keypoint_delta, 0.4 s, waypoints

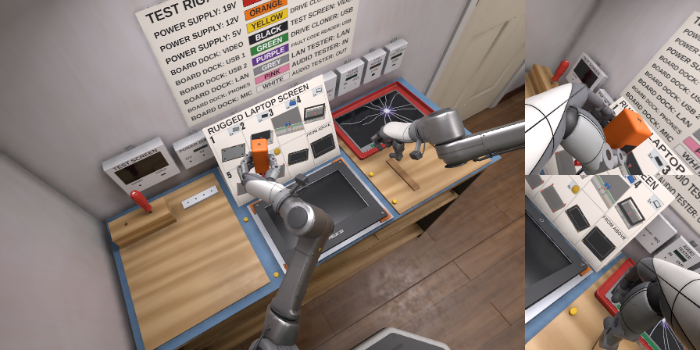R 314 819 568, 5 100 1, -67 2 74, 13, tips 16 30 122, 18 71 123, 7 47 80, -11 43 72. L -77 663 469, 0 26 97, 100 2 -1, 36, tips 14 -22 134, 24 -74 135, 6 -74 135, -11 -74 131. Base. Camera 1726, -9 85 53, 99 10 0

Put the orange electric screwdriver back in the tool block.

R473553480484502493497500502t500500500i500500500m500500501r500500500 L383487439447500504478501491t505455483i498525491m500513495r500507498 B500500500
